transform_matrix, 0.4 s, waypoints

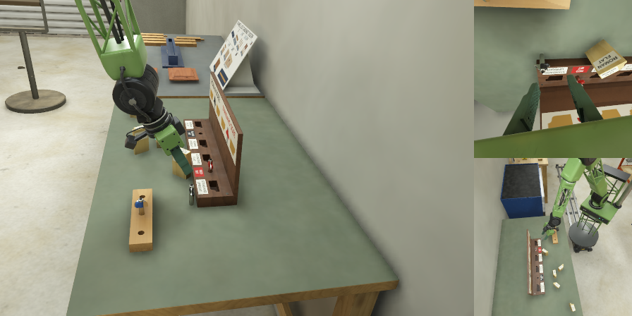R 749 -177 111, 39 -21 -89, 48 87 0, 50. Camera 136 -706 601, 74 45 -49, 55 -83 7
matrix: -0.782 0.484 0.392 0.749 0.435 0.875 -0.213 -0.177 -0.446 0.004 -0.895 0.111; gripper: 0.050

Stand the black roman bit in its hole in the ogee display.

matrix: -0.733 0.588 0.342 0.728 0.534 0.809 -0.245 -0.183 -0.421 0.003 -0.907 0.095
